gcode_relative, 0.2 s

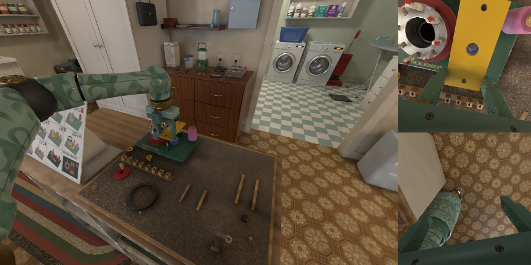R 402 -363 232, -1 0 -100, 0 -100 0, 110. L 569 344 109, 0 0 -100, 0 -100 0, 55. Base. Camera 197 36 470, 73 33 -60, 41 -91 0

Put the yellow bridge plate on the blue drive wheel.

T2 G91 G1 X-0.1 Y0.1 Z-8.4 A0.0 B0.0 C0.0 S45.2
